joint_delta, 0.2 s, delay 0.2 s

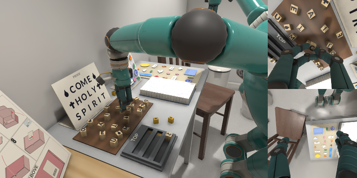R joints 154 90 -77 127 134 -104 -14, 328 -216 1043, 0 0 -100, 0 100 0, 126, tips 0 -75 146, 12 74 147, -12 74 147. L joints 141 90 -114 100 -72 79 -3, 515 361 851, -2 1 -100, 80 -59 -2, 0, tips 0 13 146, 12 -16 148, -12 9 131. Torso joints 329. Base. Camera 195 842 1223, 43 -77 -47, -88 -47 -4

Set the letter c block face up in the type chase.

R500500500500500500500500 L532556469547498507881501t500492497i500506498m500502499 B500500500
